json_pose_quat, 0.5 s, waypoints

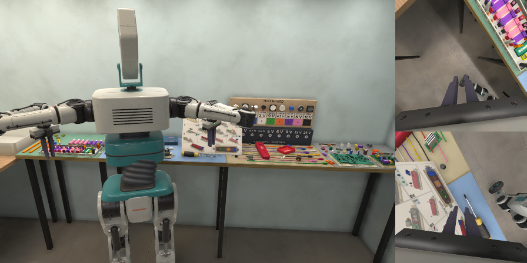R 245 -461 87, 13 -6 -99, -58 81 -12, 21. L 229 449 100, 0 0 -100, 71 -70 0, 18. Base. Camera -1123 -14 712, 91 -23 -35, -24 -97 2
{"right": {"position": [0.245, -0.461, 0.087], "rotation": [0.050, -0.308, 0.949, -0.049], "gripper": 0.021}, "left": {"position": [0.229, 0.449, 0.100], "rotation": [0.001, 0.923, 0.384, 0.000], "gripper": 0.018}, "base": [0.000, 0.000, 0.000]}

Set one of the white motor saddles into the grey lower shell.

{"right": {"position": [0.202, -0.594, 0.087], "rotation": [0.117, -0.037, 0.987, -0.104]}, "left": {"position": [0.230, 0.448, 0.100], "rotation": [-0.001, 0.921, 0.390, 0.000]}}
